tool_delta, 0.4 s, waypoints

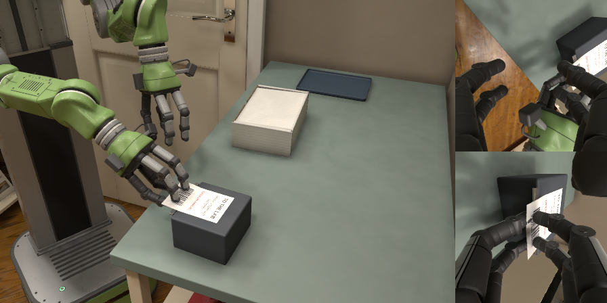R -98 517 637, 74 57 -35, 52 -82 -24, 0, tips 18 -6 147, 18 10 147, -18 9 148, -18 -7 147. L -123 464 764, 14 94 -31, 54 -34 -77, 61, tips 19 38 147, 18 -39 147, -18 -39 147, -18 38 146. Base. Camera 597, 0 55 83, 100 0 0

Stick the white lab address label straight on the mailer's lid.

R500499501500500500499t500507497i500491496m500487494r500509495 L500500500500500500499t500500500i500500500m500500500r500501501 B500500500
